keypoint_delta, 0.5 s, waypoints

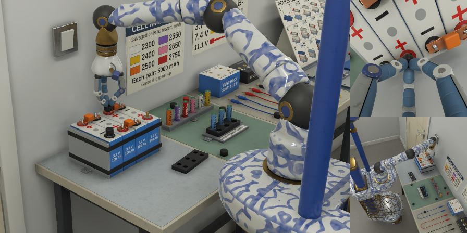R -185 698 1586, -1 100 1, -99 -1 15, 4, tips 0 -10 146, 8 4 146, -9 6 146. Base. Camera 853, 1 43 91, 100 -2 0

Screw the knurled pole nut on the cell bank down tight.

R500506501488501472514501528t500496502i504504502m497501501 B500500500
